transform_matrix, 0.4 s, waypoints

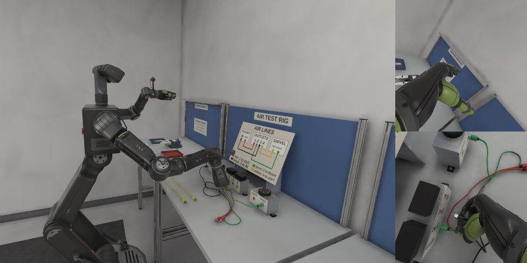R 620 -355 34, 44 49 -75, -6 -82 -57, 2, tips 18 34 106, 19 57 107, 7 45 63, -10 43 56, -22 42 51. L 533 252 514, 93 -33 -18, -35 -93 -9, 96, tips 15 12 123, 21 -106 124, 4 -106 125, -13 -107 122, -28 -104 102. Base. Camera 4 -1231 535, 44 88 -18, 90 -44 4
right matrix: 0.896 -0.064 0.440 0.620 -0.300 -0.817 0.493 -0.355 0.328 -0.574 -0.750 0.034; gripper: 0.002; thumb: 0.018 0.034 0.106; index: 0.019 0.057 0.107; middle: 0.007 0.045 0.063; ring: -0.010 0.043 0.056; little: -0.022 0.042 0.051
left matrix: 0.142 -0.348 0.927 0.533 -0.150 -0.933 -0.327 0.252 0.978 -0.093 -0.184 0.514; gripper: 0.096; thumb: 0.015 0.012 0.123; index: 0.021 -0.106 0.124; middle: 0.004 -0.106 0.125; ring: -0.013 -0.107 0.122; little: -0.028 -0.104 0.102
base: 0.000 0.000 0.000

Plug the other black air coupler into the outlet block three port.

right matrix: 0.899 -0.040 0.436 0.632 -0.280 -0.819 0.501 -0.356 0.337 -0.573 -0.747 0.031; gripper: 0.000; thumb: 0.018 0.037 0.105; index: 0.019 0.053 0.105; little: -0.021 0.042 0.051
left matrix: 0.142 -0.348 0.927 0.533 -0.150 -0.933 -0.327 0.251 0.978 -0.093 -0.184 0.514
